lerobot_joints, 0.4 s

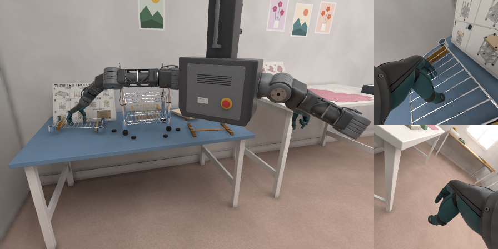R joints 20 65 -30 129 29 -102 92, 454 -368 94, 2 0 -100, 63 -78 1, 25, tips 15 19 124, 15 75 126, 6 44 74, -10 40 66. L joints 87 121 -116 57 67 -57 86, -59 941 49, 2 0 -100, 69 -73 1, 56, tips 16 -11 124, 21 -84 125, 4 -79 124, -12 -85 121. Torso joints 127. Base. Camera -917 -293 529, 84 42 -34, 45 -89 2
{"right_j1.pos": 20.3, "right_j2.pos": 64.7, "right_j3.pos": -30.1, "right_j4.pos": 128.7, "right_j5.pos": 28.5, "right_j6.pos": -101.8, "right_j7.pos": 92.0, "right_grip.pos": 26, "right_thumb_x.pos": 15.0, "right_thumb_y.pos": 18.9, "right_thumb_z.pos": 124.2, "right_index_x.pos": 15.3, "right_index_y.pos": 74.8, "right_index_z.pos": 125.7, "right_middle_x.pos": 6.3, "right_middle_y.pos": 43.7, "right_middle_z.pos": 74.0, "right_ring_x.pos": -10.0, "right_ring_y.pos": 39.9, "right_ring_z.pos": 65.5, "left_j1.pos": 87.5, "left_j2.pos": 120.5, "left_j3.pos": -116.2, "left_j4.pos": 57.2, "left_j5.pos": 67.5, "left_j6.pos": -57.0, "left_j7.pos": 85.8, "left_grip.pos": 58, "left_thumb_x.pos": 15.6, "left_thumb_y.pos": -10.7, "left_thumb_z.pos": 124.3, "left_index_x.pos": 20.5, "left_index_y.pos": -84.2, "left_index_z.pos": 124.7, "left_middle_x.pos": 3.9, "left_middle_y.pos": -79.5, "left_middle_z.pos": 124.1, "left_ring_x.pos": -12.1, "left_ring_y.pos": -85.5, "left_ring_z.pos": 121.3, "t1.pos": 127.3, "forward.pos": 0.0, "left.pos": 0.0, "turn_left.pos": 0.0}

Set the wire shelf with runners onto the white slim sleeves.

{"right_j1.pos": 20.3, "right_j2.pos": 64.6, "right_j3.pos": -30.2, "right_j4.pos": 128.6, "right_j5.pos": 28.5, "right_j6.pos": -101.8, "right_j7.pos": 92.0, "right_grip.pos": 26, "right_thumb_x.pos": 14.9, "right_thumb_y.pos": 19.1, "right_thumb_z.pos": 124.2, "right_index_x.pos": 15.2, "right_index_y.pos": 74.6, "right_index_z.pos": 125.7, "right_middle_x.pos": 6.3, "right_middle_y.pos": 44.0, "right_middle_z.pos": 73.3, "right_ring_x.pos": -9.5, "right_ring_y.pos": 40.1, "right_ring_z.pos": 64.8, "left_j1.pos": 81.4, "left_j2.pos": 123.9, "left_j3.pos": -104.9, "left_j4.pos": 61.4, "left_j5.pos": 67.3, "left_j6.pos": -62.8, "left_j7.pos": 82.8, "left_grip.pos": 43, "left_thumb_x.pos": 15.5, "left_thumb_y.pos": -30.2, "left_thumb_z.pos": 121.8, "left_index_x.pos": 20.2, "left_index_y.pos": -71.3, "left_index_z.pos": 124.1, "left_middle_x.pos": 3.8, "left_middle_y.pos": -79.4, "left_middle_z.pos": 124.9, "left_ring_x.pos": -12.2, "left_ring_y.pos": -81.7, "left_ring_z.pos": 121.3, "t1.pos": 127.4, "forward.pos": -0.1, "left.pos": 0.1, "turn_left.pos": 0.0}
